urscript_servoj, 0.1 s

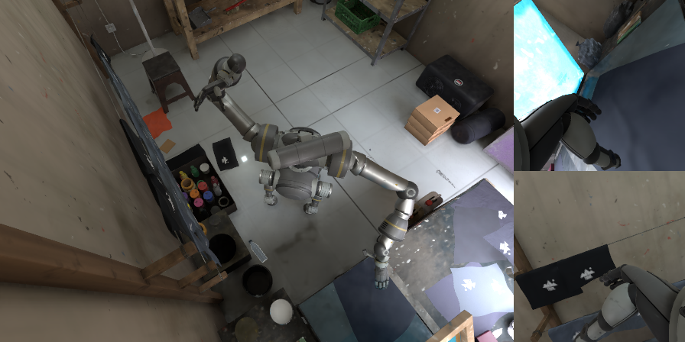R joints 89 124 39 105 101 -104 105, 351 -364 1411, 88 19 -44, 28 -95 15, 81, tips 13 -10 103, 18 89 104, 3 90 105, -11 90 102, -24 88 86. L joints 86 79 -79 93 19 -30 61, 684 513 660, 13 28 -95, -99 -4 -14, 65, tips 12 0 105, 18 -79 106, 3 -77 106, -10 -77 103, -23 -78 90. Torso joints 83. Camera 953 -10 2253, -42 -13 -90, -24 97 -3
servoj([1.5583, 2.1673, 0.6760, 1.8390, 1.7640, -1.8066, 1.8286]) # right
rq_move(0) # right
set_thumb([0.013, -0.010, 0.103]) # right
set_index([0.018, 0.089, 0.104]) # right
set_middle([0.003, 0.090, 0.105]) # right
set_ring([-0.011, 0.090, 0.102]) # right
set_little([-0.024, 0.088, 0.086]) # right
servoj([1.4986, 1.3753, -1.3777, 1.6175, 0.3325, -0.5228, 1.0567]) # left
rq_move(48) # left
set_thumb([0.012, 0.000, 0.105]) # left
set_index([0.018, -0.079, 0.106]) # left
set_middle([0.003, -0.077, 0.106]) # left
set_ring([-0.010, -0.077, 0.103]) # left
set_little([-0.023, -0.078, 0.090]) # left
set_torso([0.083])

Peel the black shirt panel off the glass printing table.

servoj([1.5579, 2.1667, 0.6755, 1.8399, 1.7639, -1.8063, 1.8291]) # right
servoj([1.4981, 1.3745, -1.3780, 1.6164, 0.3324, -0.5226, 1.0567]) # left
rq_move(0) # left
set_thumb([0.013, 0.008, 0.105]) # left
set_index([0.018, -0.088, 0.105]) # left
set_middle([0.004, -0.090, 0.106]) # left
set_ring([-0.010, -0.090, 0.102]) # left
set_little([-0.023, -0.086, 0.086]) # left
